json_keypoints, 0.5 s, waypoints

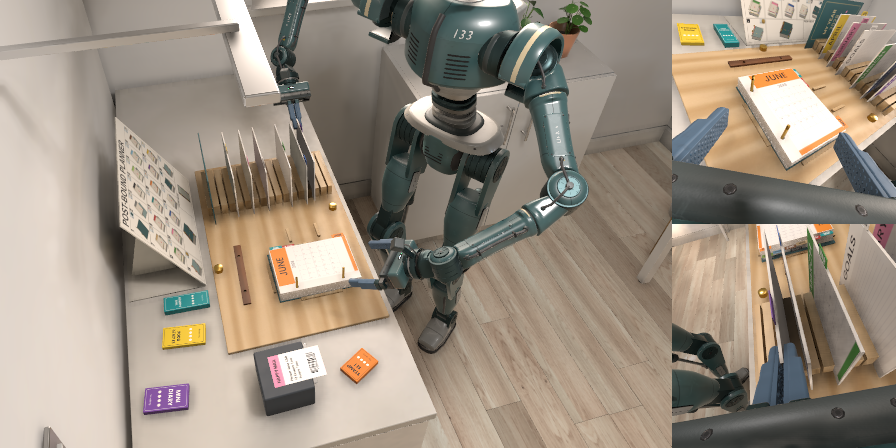R 270 -351 149, 41 67 -62, 85 -53 0, 3. L 548 146 149, 24 -85 -46, -95 -30 7, 110. Base. Camera 1266 677 1199, -53 -46 -72, -67 74 2
{"right": {"points": [220.3, -430.8, 223.5, 260.2, -344.8, 149.1, 279.5, -356.7, 149.1]}, "left": {"points": [519.1, 248.3, 204.5, 486.0, 126.1, 153.5, 609.5, 165.7, 144.3]}, "base": [0.0, 0.0, 0.000]}

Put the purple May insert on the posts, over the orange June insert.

{"right": {"points": [247.2, -397.9, 394.8, 296.1, -301.0, 342.6, 313.1, -311.9, 342.1]}, "left": {"points": [519.2, 248.4, 204.3, 486.1, 126.2, 153.4, 609.6, 165.8, 144.1]}, "base": [0.1, -0.1, 0.000]}
